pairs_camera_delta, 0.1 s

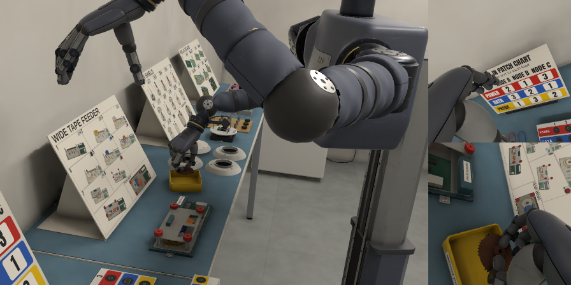R -97 91 1598, -7 93 35, -67 21 -71, 5, tips 17 33 106, 18 61 107, 6 45 63, -10 42 56, -22 42 51. L -181 -108 816, -7 93 35, 99 3 12, 96, tips 15 12 123, 21 -106 124, 4 -106 125, -13 -107 122, -28 -104 102. Base. Camera 699, 7 -93 -35

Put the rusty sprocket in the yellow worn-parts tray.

R: position x=+1 y=+11 z=+8 rotation rx=+0.5 ry=-6.1 rz=-2.3 grip=-5 thumb thumb_x=+1 thumb_y=+4 thumb_z=-1 index index_x=+1 index_y=-5 index_z=-2 middle middle_x=+0 middle_y=+0 middle_z=+1 ring ring_x=+0 ring_y=+0 ring_z=+0 little little_x=+0 little_y=+0 little_z=+0 | L: position x=-1 y=+1 z=-1 rotation rx=+0.0 ry=+0.0 rz=+0.1 | base forward=+0 left=+0 turn_left=+0.0
